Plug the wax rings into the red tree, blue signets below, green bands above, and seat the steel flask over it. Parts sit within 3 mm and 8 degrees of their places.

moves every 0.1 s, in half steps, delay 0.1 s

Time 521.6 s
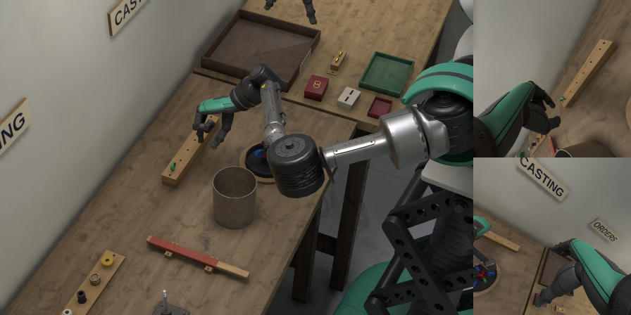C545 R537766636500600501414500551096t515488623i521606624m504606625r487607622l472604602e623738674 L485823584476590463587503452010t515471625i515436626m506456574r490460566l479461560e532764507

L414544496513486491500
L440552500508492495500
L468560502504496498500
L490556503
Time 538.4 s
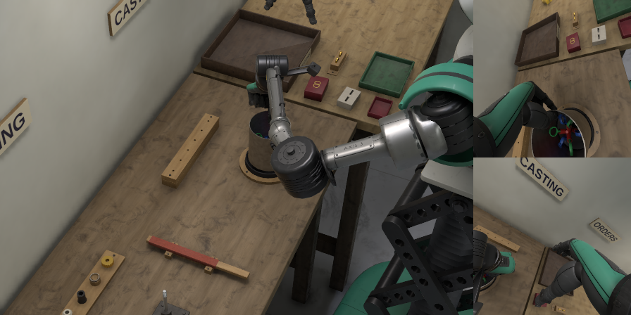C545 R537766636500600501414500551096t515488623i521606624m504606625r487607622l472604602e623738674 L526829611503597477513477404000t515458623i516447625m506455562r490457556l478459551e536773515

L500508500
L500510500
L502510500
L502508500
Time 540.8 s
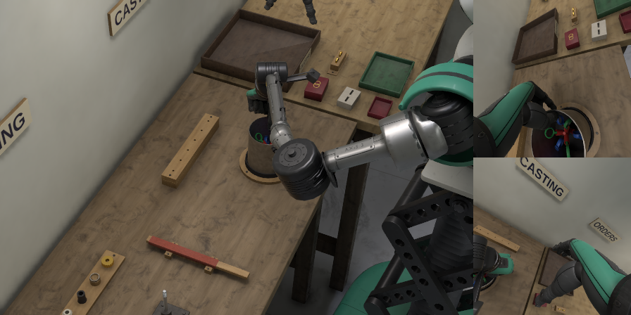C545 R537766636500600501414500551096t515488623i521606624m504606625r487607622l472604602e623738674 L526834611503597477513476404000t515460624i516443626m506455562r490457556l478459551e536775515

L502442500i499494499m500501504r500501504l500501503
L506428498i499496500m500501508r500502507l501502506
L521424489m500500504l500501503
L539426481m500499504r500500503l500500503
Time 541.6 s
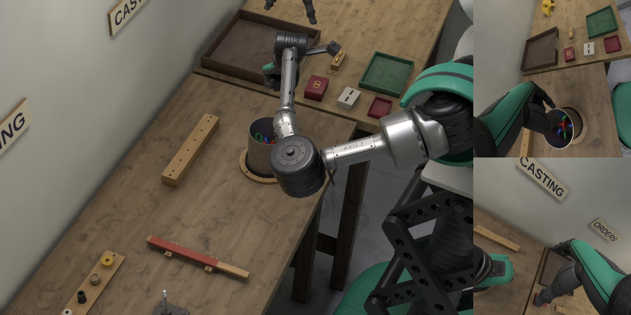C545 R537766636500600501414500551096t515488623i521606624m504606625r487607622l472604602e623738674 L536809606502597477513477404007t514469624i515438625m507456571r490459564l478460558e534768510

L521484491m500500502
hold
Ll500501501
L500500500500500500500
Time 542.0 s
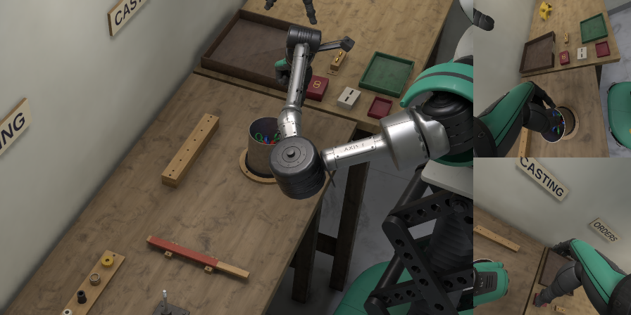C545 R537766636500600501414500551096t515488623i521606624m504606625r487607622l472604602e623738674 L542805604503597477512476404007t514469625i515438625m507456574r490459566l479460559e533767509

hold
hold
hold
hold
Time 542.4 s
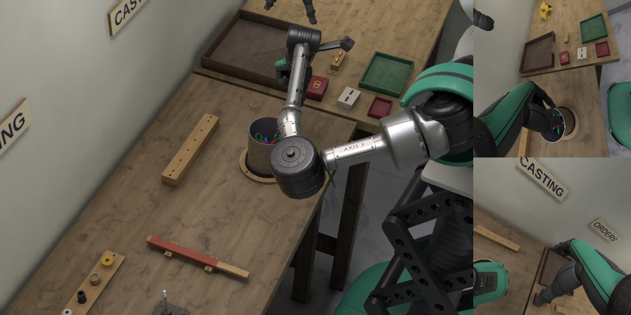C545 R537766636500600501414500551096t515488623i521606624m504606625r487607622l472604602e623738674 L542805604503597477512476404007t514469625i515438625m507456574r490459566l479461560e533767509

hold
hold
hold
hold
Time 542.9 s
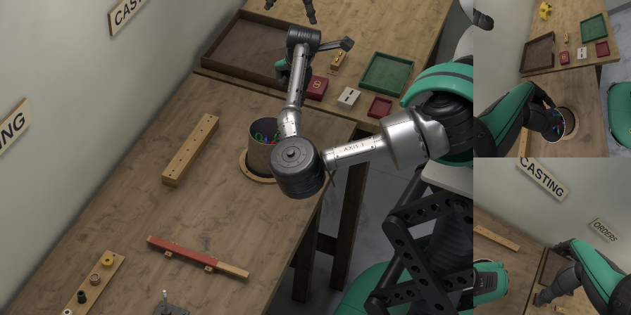C545 R537766636500600501414500551096t515488623i521606624m504606625r487607622l472604602e623738674 L542805604503597477512476404007t514469625i515438625m507456574r490459566l479461560e533767509

done
